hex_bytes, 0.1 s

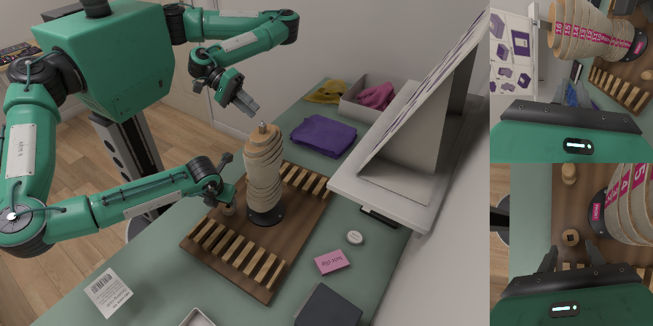R -114 685 551, 13 94 32, 93 0 -38, 56. L -9 447 694, 70 50 -51, -41 87 29, 21. Base. Camera 776, -5 69 73, 100 7 0

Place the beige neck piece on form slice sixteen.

80080083580880880076F76D86184A70C7FF7EFCF6800800800
